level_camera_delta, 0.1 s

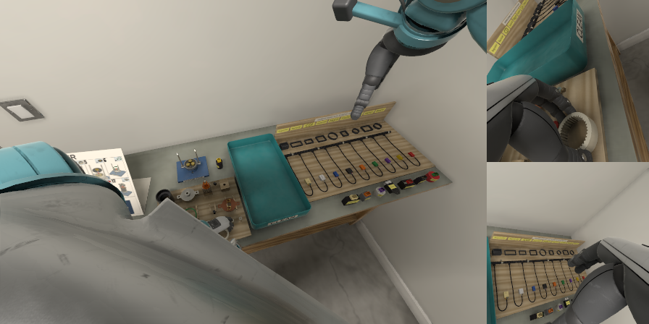R 225 203 310, 0 100 0, 55 0 84, 96, tips 15 -12 123, 21 106 124, 4 106 125. L -84 753 223, 0 100 0, -72 0 -70, 48, tips 15 -15 124, 24 -77 126, 6 -77 125. Base. Camera 780, 0 79 61, 100 0 0

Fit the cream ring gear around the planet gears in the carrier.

L500500500500500500485t501489499i499507499m500507499 B500500500
